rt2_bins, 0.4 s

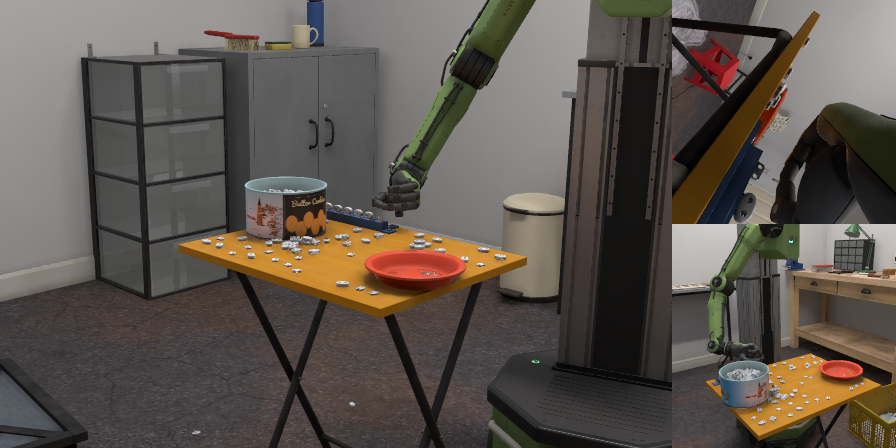R 266 -451 52, 92 -39 -6, 39 92 2, 0, tips 18 40 106, 19 53 107, 7 45 66, -10 42 59. Base. Camera 1870 226 444, -87 -42 -24, -44 90 1

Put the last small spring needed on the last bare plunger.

0 128 127 121 128 129 121 255 128 128 128 128 128 128 128 128 128 128 128 128 128 128 128
